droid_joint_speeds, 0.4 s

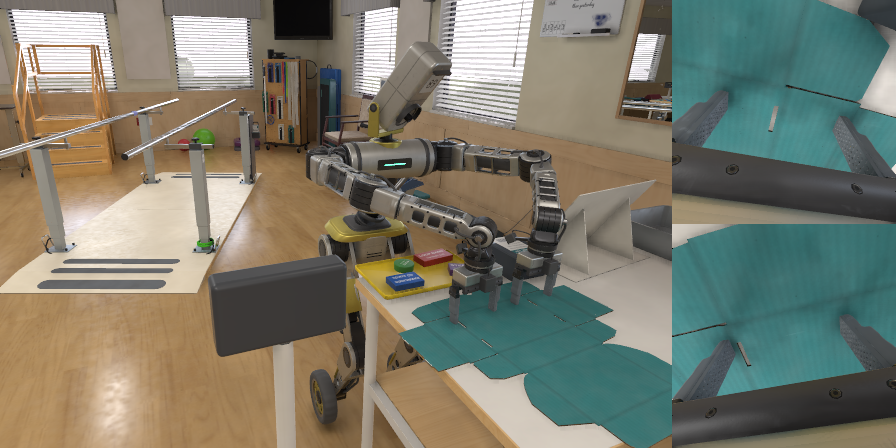R joints 89 -1 -102 43 100 -79 39, 564 -4 817, 0 4 -100, -9 100 4, 110. L joints 94 31 -109 72 100 -74 45, 545 191 817, 1 -3 -100, -10 99 -3, 110. Torso joints 328. Base. Camera 1340 -657 1399, -88 33 -35, 35 94 1

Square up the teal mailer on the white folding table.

[0.09, 0.38, -0.09, 0.48, 0.03, 0.08, 0.19, 0.00, -0.02, -0.24, 0.04, -0.11, 0.01, -0.02, 0.00, 0.00, -0.003, 0.000, 0.000, 0.000]
